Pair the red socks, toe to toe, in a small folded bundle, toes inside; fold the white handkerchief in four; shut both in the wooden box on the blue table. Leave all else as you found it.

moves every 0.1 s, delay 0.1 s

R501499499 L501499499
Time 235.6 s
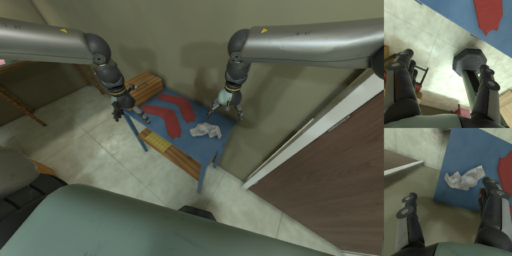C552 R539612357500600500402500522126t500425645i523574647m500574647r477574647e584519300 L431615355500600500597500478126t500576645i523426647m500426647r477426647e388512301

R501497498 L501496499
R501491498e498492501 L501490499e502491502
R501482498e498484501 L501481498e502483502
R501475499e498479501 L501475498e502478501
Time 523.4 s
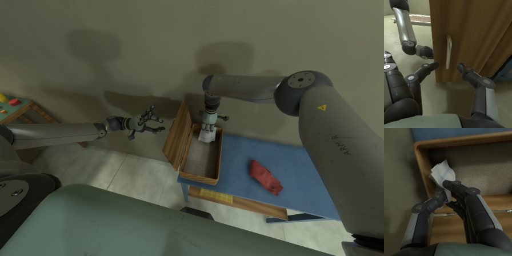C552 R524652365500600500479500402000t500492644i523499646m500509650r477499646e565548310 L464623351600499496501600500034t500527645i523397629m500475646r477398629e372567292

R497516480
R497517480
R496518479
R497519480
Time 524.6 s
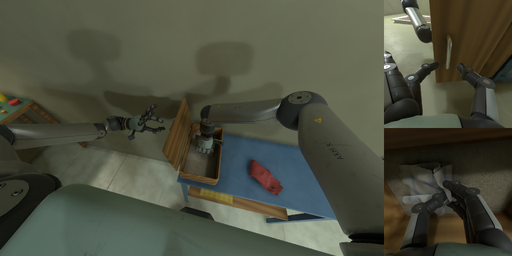C552 R519675343500600500478500402000t500492644i523499646m500509650r477499646e571560310 L464623351600499496501600500034t500527645i523397629m500475646r477398629e372567292

R500502496
hold
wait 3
R501499500
hold
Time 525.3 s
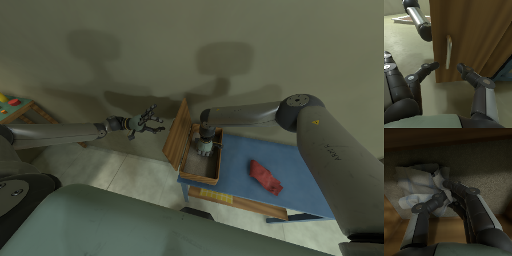C552 R519676342500600500479500402000t500492644i523499646m500510650r477499646e571561310 L464623351600499496501600500034t500527645i523397629m500475646r477398629e372567292

hold
hold
R500497500t500502499
R501495502
R501493503
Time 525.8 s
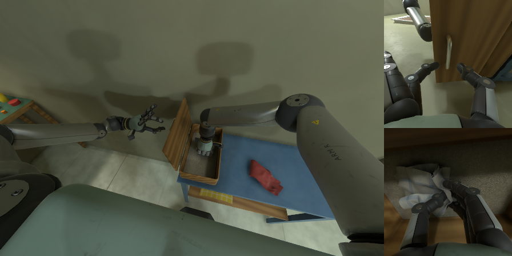C552 R519676343500600500479500402000t500492644i523499646m500509650r477499646e570560310 L464623351600499496501600500034t500527645i523397629m500475646r477398629e372567292

R502493502t500501500r500500501
R502493502
R501494502
R501494502i500501501
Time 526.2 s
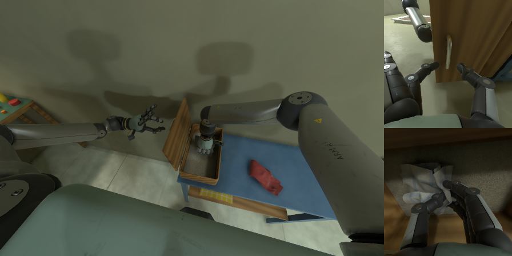C552 R519673344500600500478500402000t500492645i523499646m500509650r477499646e571559310 L464623351600499496501600500034t500527645i523397629m500475646r477398629e372567292

R501493502
R501493502
R501493502m500491497
R502493502
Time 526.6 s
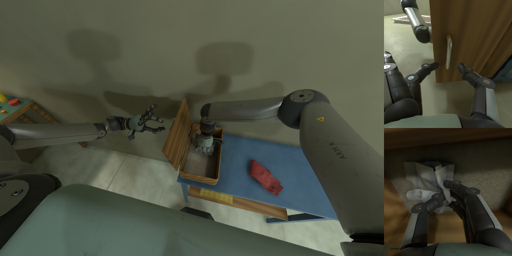C552 R519671345500600500479500402000t500491645i523500647m500509650r477499647e571557310 L464623351600499496501600500034t500527645i523397629m500475646r477398629e372567292

R502494502
R501496501
hold
hold
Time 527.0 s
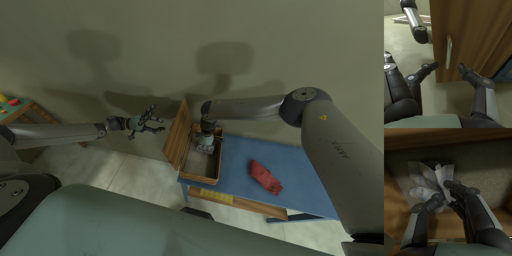C552 R520669347500600500479500402000t500491645i523500647m500508650r477499647e571556310 L463623351600499496501600500034t500527645i523397629m500475646r477398629e372567292

hold
R501497500
R502494502
R502491505
R502489506
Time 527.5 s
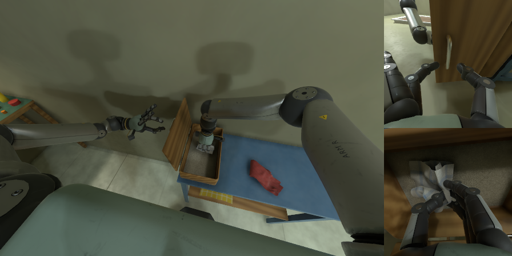C552 R520668348500600500479500402000t500491645i523500647m500508650r477499647e571555310 L464623351600499496501600500034t500527645i523397629m500475646r477398629e372567292

R503486508
R503484509
R503480511
R503477512
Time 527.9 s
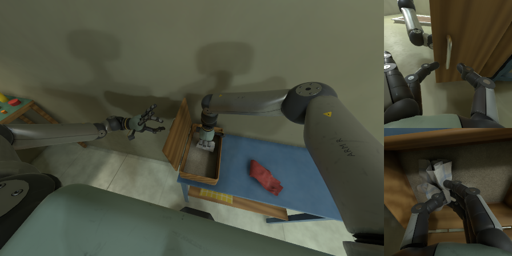C552 R521662352500600500479500402000t500491645i523500647m500508650r477499647e570551310 L464623351600499496501600500034t500527645i523397629m500475646r477398629e372567292

R504476512
R504477512
R504476512
R503476510
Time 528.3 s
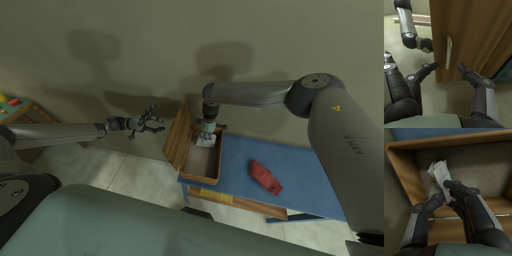C552 R522652358500600500479500402000t500491645i523500647m500508650r477499647e569546310 L464623351600499496501600500034t500527645i523397629m500475646r477398629e372567292

R503477509
R503480507
R503483506
R502487504
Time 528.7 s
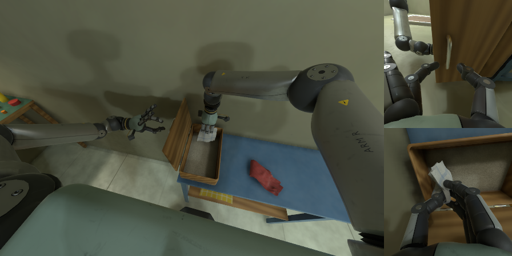C552 R523643362500600500479500402000t500491645i523500647m500508650r477499647e568541309 L464623351600499496501600500034t500527645i523397629m500475646r477398629e372567292

R501490503
R501492502
hold
hold
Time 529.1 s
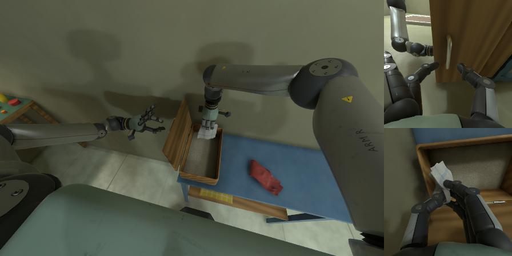C552 R523639364500600500479500402000t500491645i523500647m500508650r477499647e567540309 L464623351600499496501600500034t500527645i523397629m500475646r477398629e372567292

hold
hold
hold
R501499498
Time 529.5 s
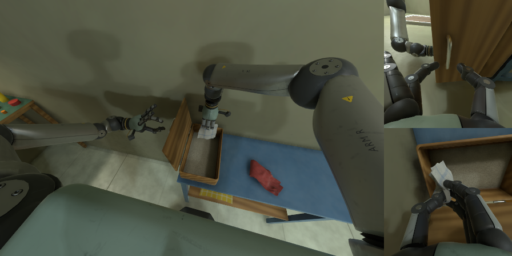C552 R523639364500600500479500402000t500491645i523500647m500508650r477499647e567540309 L464623351600499496501600500034t500527645i523397629m500475646r477398629e372567292

hold
hold
hold
hold
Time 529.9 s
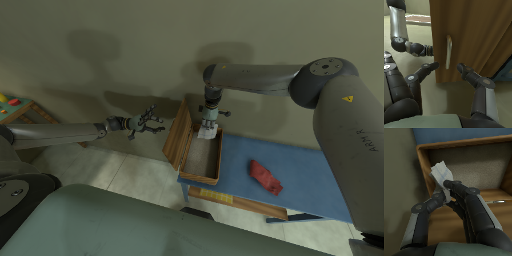C552 R523639364500600500479500402000t500491645i523500647m500508650r477499647e568540309 L464623351600499496501600500034t500527645i523397629m500475646r477398629e372567292

hold
hold
hold
hold
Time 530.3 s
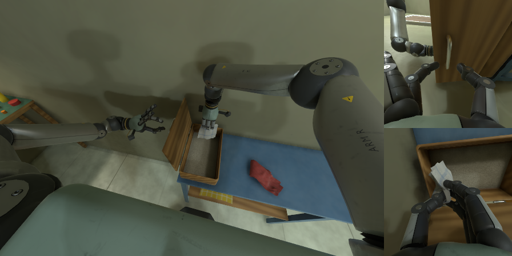C552 R523639364500600500479500402000t500491645i523500647m500508650r477499647e568540309 L464623351600499496501600500034t500527645i523397629m500475646r477398629e372567292

hold
hold
R502509498508500498500
R502518498515500496500e512502499
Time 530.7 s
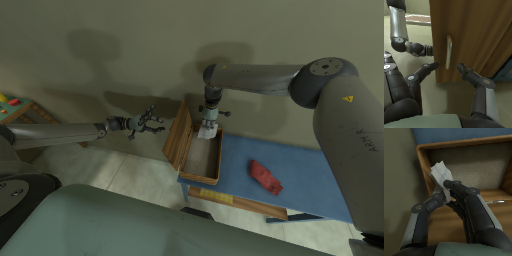C552 R523639364500600501478501402000t500491645i523500647m500508650r477499647e569540309 L464623351600499496501600500034t500527645i523397629m500475646r477398629e372567292

R501521497518500496500
R500518497517500497500
R499517493514500497500m500492496
R498515490510500498500
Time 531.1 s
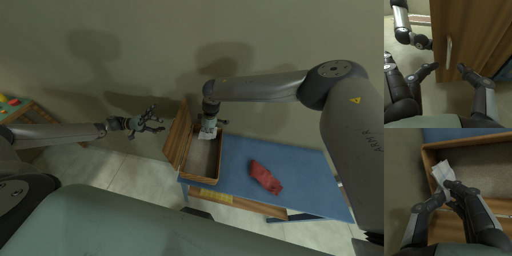C552 R523648363506597525479526406000t500491645i523500647m500508650r477499647e573542309 L463623351600499496501600500034t500527645i523397629m500475646r477398629e372567292

R497513486506500499500
R498512483503500499500
R497512480
R496511480501500500500
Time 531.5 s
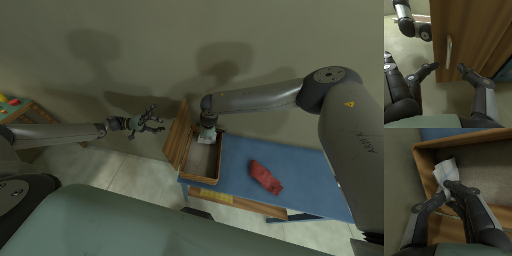C552 R522654358508594533480534408000t500491645i523500647m500508650r477499647e573545309 L463623351600499496501600500034t500527645i523397629m500475646r477398629e372567292

R496511480
R497513480
R497515480
R496516481
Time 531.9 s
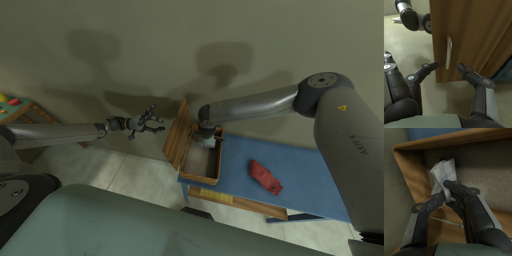C552 R520660350508594534480534408000t500491645i523500647m500508650r477499647e573549310 L464623351600499496501600500034t500527645i523397629m500475646r477398629e372567292

R496517482
R497516484e493510502
R498517486
R498516487
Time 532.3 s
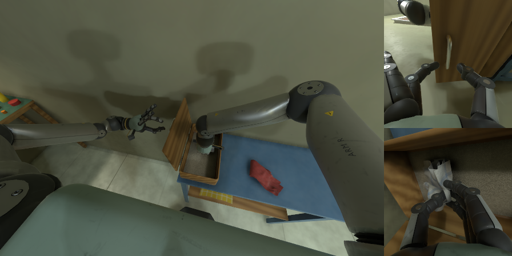C552 R519667343507594533480534408000t500491645i523500647m500508650r477499647e571553310 L464623351600499496501600500034t500527645i523397629m500475646r477398629e372567292

R499516489
R499514491
R500508494
R500503497
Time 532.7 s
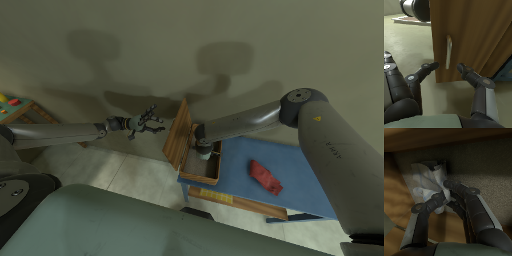C552 R518674339508594533480534408000t500491645i523500647m500508650r477499647e569558310 L464623351600499496501600500034t500527645i523397629m500475646r477398629e372567292

hold
hold
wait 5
R500498498499500500500t500500499i500502500m500494497r500503500
R500498498497500501500t500491500i500514501m500506498r500514501
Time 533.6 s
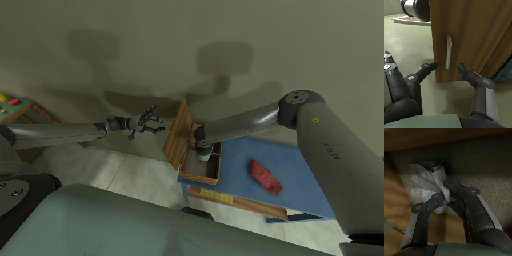C552 R518675338507594533480534408000t500491645i523500647m500508650r477499647e569558310 L464623351600499496501600500034t500527645i523397629m500475646r477398629e372567292

R500499497496500501500t500481500i500520500m500518498r500527501
R501499497497500501500t500479500i500523500m500517498r500521500
R500499497497500501500m500515499r500515499
R500499497497500501500i500514500m500511499r500511499
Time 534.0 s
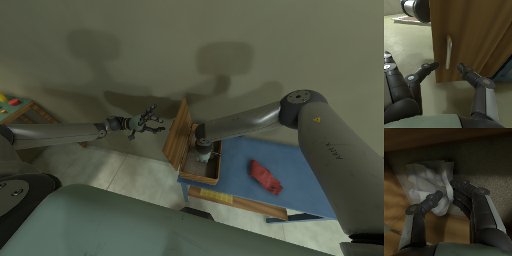C552 R518674337506596529480529407030t500474645i523520647m500522647r477521647e571558310 L464623351600499496501600500034t500527645i523397629m500475646r477398629e372567292

R500499497496500501500m500507500
R501499497496500501500
R501499497497500501500
R500499497497500501500
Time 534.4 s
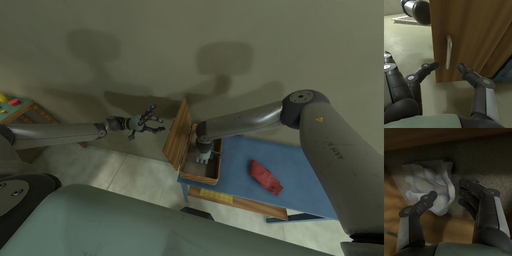C552 R517674337505597523479524405044t500468645i523530647m500530647r477530646e572558310 L464623351600499496501600500034t500527645i523397629m500475646r477398629e372567292

R500499497497500501500
R500499497497500501500
R500499496497500501500
R500499497497500500500
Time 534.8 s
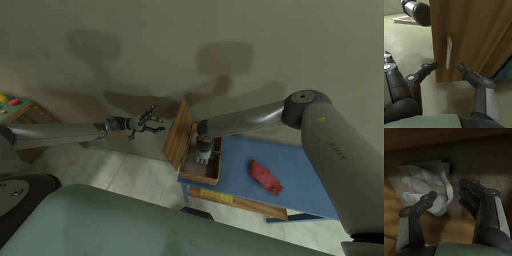C552 R517674336504598519479519404044t500468645i523531647m500530647r477530646e572558310 L464623351600499496501600500034t500527645i523397629m500475646r477398629e372567292

R500499497496500500500
R500497497497500501500
R500486495498500501500
R500475494
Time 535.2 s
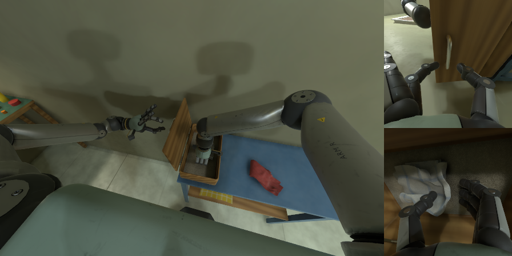C552 R517673334503599514479514403044t500468645i523531647m500530647r477530646e573557309 L464623351600499496501600500034t500527645i523397629m500475646r477398629e372567292

R501469492e505477499
R502468491499500500500t500498500i500501500m500502500r500502500
R504467491497500501500t500495500i500505500m500505500r500505500
R506466491496500501500t500491500i500508500m500508500r500508500
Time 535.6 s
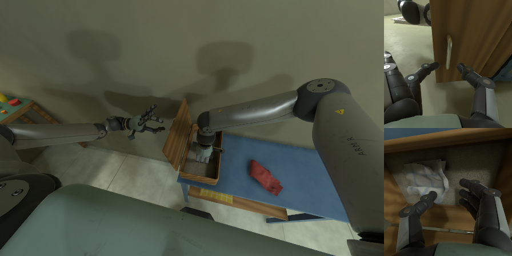C552 R517660331503599513479513403046t500468645i523531647m500531647r477531646e577547309 L464623351600499496501600500034t500527645i523397629m500475646r477398629e372567292

R510465490495500501500t500489500i500511500m500511500r500511500
R511464488494500501500t500488500i500511500m500512500r500512500
R512464488493500501500t500489500i500510500m500511500r500511500
R511466489494500501500
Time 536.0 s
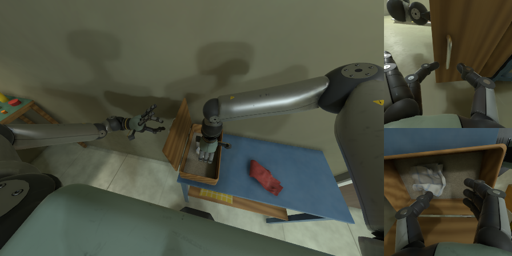C552 R521645327501600505479505402068t500457645i523543647m500543647r477543647e584538306 L463623351600499496501600500034t500527645i523397629m500475646r477398629e372567292

R507478492496500501500e508485494
hold
hold
hold
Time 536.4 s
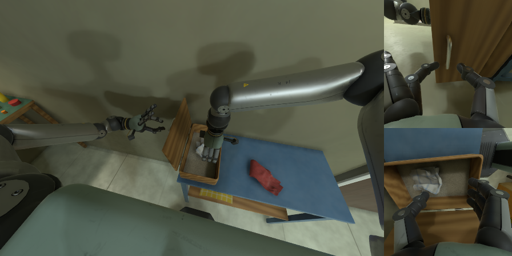C552 R523637325500600500479500402079t500451645i523547647m500548647r477548646e587533304 L463623351600499496501600500034t500527645i523397629m500475646r477398629e371567292

hold
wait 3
R501500499
hold
hold
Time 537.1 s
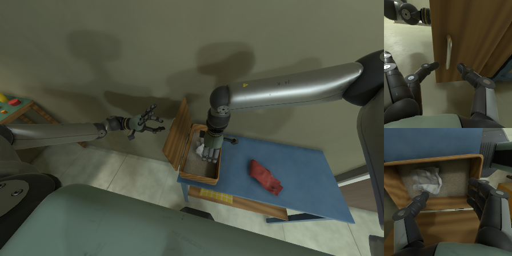C552 R523638325500600500479500402079t500451645i523547647m500548647r477548646e587533304 L463623351600499496501600500034t500527645i523397629m500475646r477398629e372567292

hold
R501501502500507501500t500504500i500497500m500497500r500496500
R501503505500514501500t500508500i500494500m500493500r500493500
R502504506500516501500t500511500i500491500m500490500r500490500
R501504507500517501500t500510500i500489500m500489500r500489500
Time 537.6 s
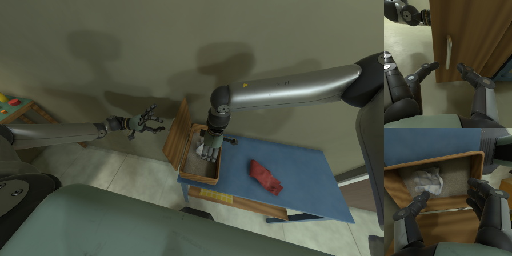C552 R523639327499600500466500406071t500455645i523544647m500544647r477544646e588536305 L463623351600499496501600500034t500527645i523397629m500475646r477398629e372567292

R501504507500517501500t500509500i500488500m500489500r500488500
R501504506501516501500t500509500i500488500m500488500r500488500
R501503506501517501500t500511500i500488500m500488500r500488500
R501503507500517501500t500512500i500488500m500488500r500488500
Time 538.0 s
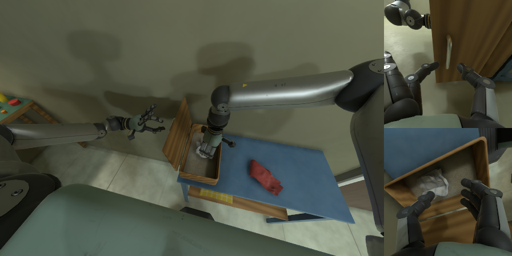C552 R524641330498600500444499417047t500465645i523530647m500531647r477530647e588539305 L463623351600499496501600500034t500527645i523397629m500475646r477398629e372567292

R502504507500516501500t500512500i500488500m500488500r500488500
R502504506500516501500t500512500i500494500m500489500r500490500
R501504507500517501500t500506500i500494500m500494500r500495500
R501504507500517501500t500506500i500495500m500496500r500496500
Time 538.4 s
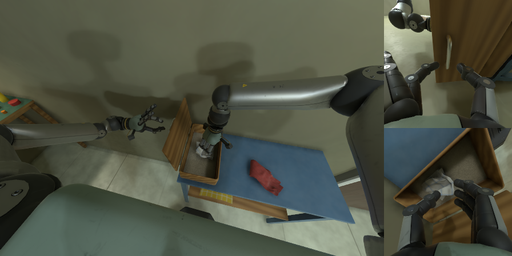C552 R524643333497600501425498434021t500478645i523519647m500517647r477517647e589543305 L463623351600499496501600500034t500527645i523397629m500475646r477398629e372567292

R501504507500516501500t500503499i500497499m500498499r500498500
R501504506500516501500t500508497i500495498m500495498r500495498e500506501
R501504506500516502500t500502500i500499500m500499500r500499500e498505501
R502504506499516501500t500504499i500498500m500498500r500498500
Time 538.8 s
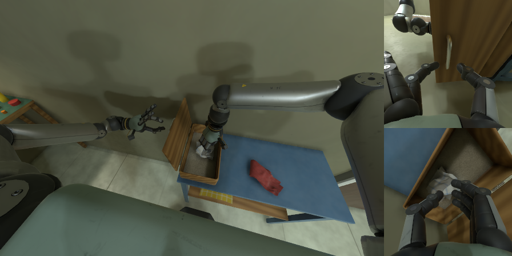C552 R524645337496600501411497454011t500484644i523514646m500513646r477513646e589546306 L463623351600499496501600500034t500527645i523397629m500475646r477398629e372567292

R502504507499517501500t500506498i500496499m500497499r500498499
R501504506500517501500t500499501i500501500m500501500r500501500
R501503507500516501500
R501503506500516502500
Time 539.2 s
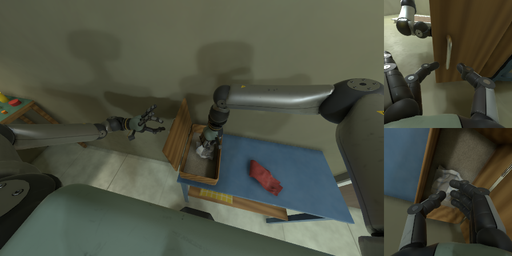C552 R524648340494600501403495478008t500487644i523513646m500512646r477513646e588549306 L463624351600499496501600500034t500527645i523397629m500475646r477398629e372568292

R501504506499516502500
R502504506499516501500
R501504507499516501500
R500506506500515501500
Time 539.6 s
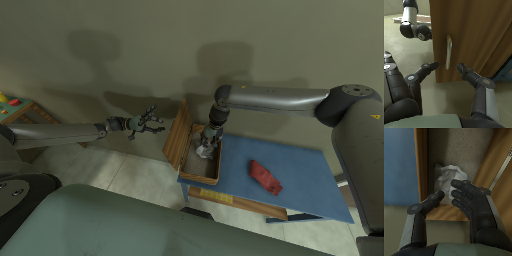C552 R524649344493600501400493502012t500484645i523515646m500514646r477514646e588553306 L463623351600499496501600500034t500527645i523397629m500475646r477398629e372568292

R501510506500512501500
R501514505500510501500
R501520504500506501500
R501525504500503500500
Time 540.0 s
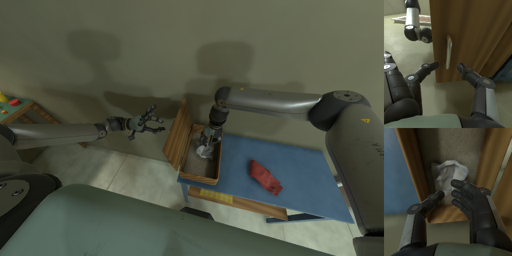C552 R524655347492600502402491520012t500484645i523515646m500514646r477514646e587558306 L463624351600499496501600500034t500527645i523397629m500475646r477398629e372568292

R500528503
R500527502e491514501
R501526501e491513501
R500523501
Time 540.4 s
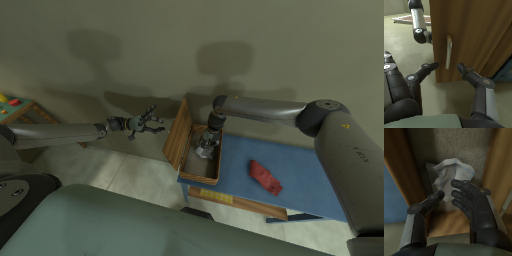C552 R524666348492600501403492521012t500484645i523515646m500514646r477514646e584564307 L463623351600499496501600500034t500527645i523397629m500475646r477398629e372567292

R500518500
R501516499
R501513499
R501511499
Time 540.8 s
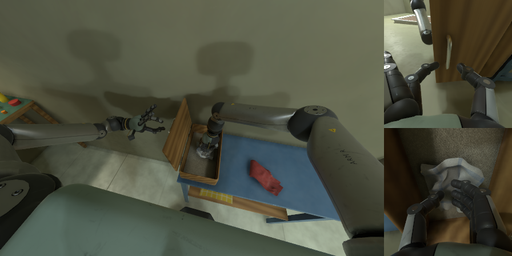C552 R524675349492600501403492521012t500484645i523515646m500514646r477514646e581569306 L463623351600499496501600500034t500527645i523397629m500475646r477398629e372567292

R501507499
hold
hold
hold
R500501499
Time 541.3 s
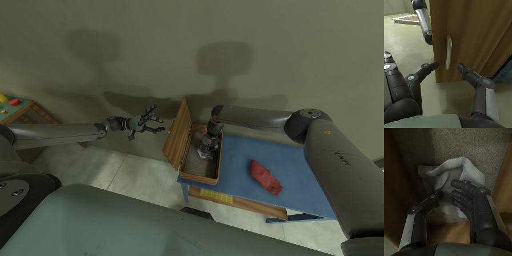C552 R524678349492600502403492521012t500484645i523515646m500514646r477514646e581570306 L463623351600499496501600500034t500527645i523397629m500475646r477398629e372567292

R500502499
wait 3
R499501499t500496500i500503500m500503500r500503500
R498501499t500491500i500506500m500507500r500507500
R497501499t500486500i500510500m500510500r500510500
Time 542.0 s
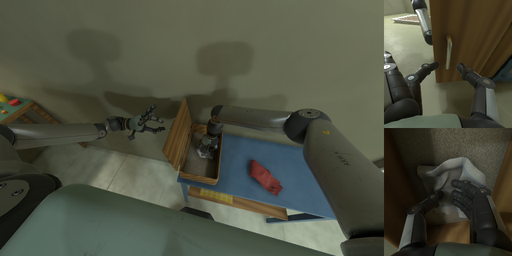C552 R523678349492600502403492521016t500482644i523517646m500516646r477516646e580570307 L463623351600499496501600500034t500527645i523397629m500475646r477398629e372568293

R497501499t500482500i500511500m500512500r500512500
R498501499t500479500i500513501m500512501r500512501
R499501499t500476499i500514500m500512500r500512500
R499501499t500475499i500513500m500515500r500514500
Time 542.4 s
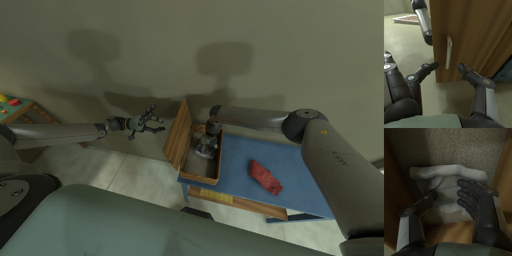C552 R522678350492600502403492521046t500466644i523530647m500529647r477530647e579571307 L464623351600499496501600500034t500527645i523397629m500475646r477398629e372567292

R498501499t500478499m500512500
R498501499t500483499m500507500r500507500
R498500499t500490499m500502500r500502500
R498500499t500503501i500498500m500497500r500498500
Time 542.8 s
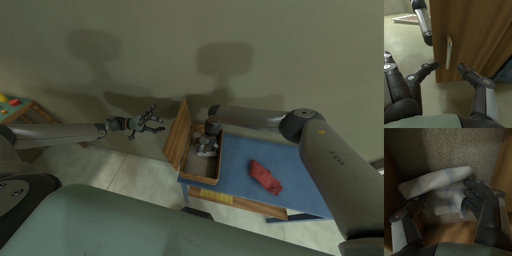C552 R521678350492600502403492521075t500447643i523538646m500540646r477539646e578571307 L464623351600499496501600500034t500527645i523397629m500475646r477398629e372567292

R498500499t500515502i500495500m500494500r500494500
R498500499t500524500i500492499m500491499r500491499
R497500499t500525499i500492499m500491499r500491499
R497500500t500517499i500493499m500493499r500493499
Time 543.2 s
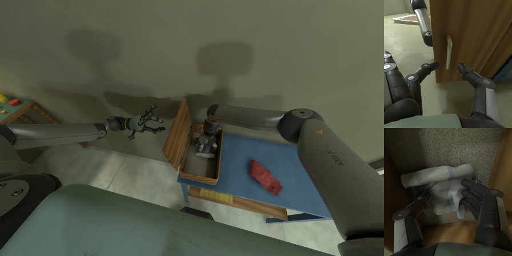C552 R520678350492600502403492521050t500464644i523531646m500532646r477532646e576571307 L463623351600499496501600500034t500527645i523397629m500475646r477398629e372567292

R497500500i500494500m500494500r500494500
R497499499t500503500i500495500m500495500r500495500
R497499499t500500501r500496501
hold
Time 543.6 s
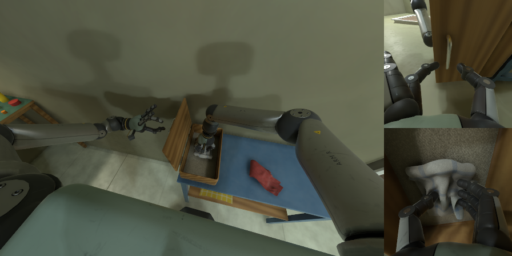C552 R518678350492600502403492521037t500472643i523525646m500526646r477526646e575571307 L463623351600499496501600500034t500527645i523397629m500475646r477398629e372567292

Rt500499501i500499501
Rt500499501m500499501r500499500
hold
Rt500499501i500499500
Rm500499500r500499500
R501499499
hold
Ri500499500m500499500
R501499499
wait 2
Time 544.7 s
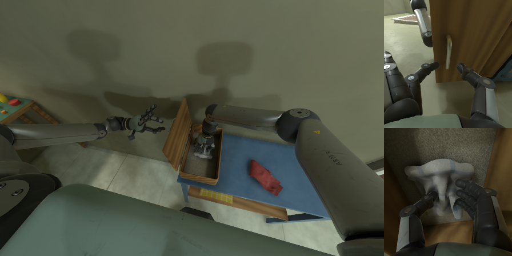C552 R518677350492600502403492521036t500470645i523523646m500524646r477524646e575571307 L464623351600499496501600500034t500527645i523397629m500475646r477398629e372567292

R501496499r500499500
R501486498
R502475498
R502470498e506480502
R503469498t500499500i500507500m500505500r500506500
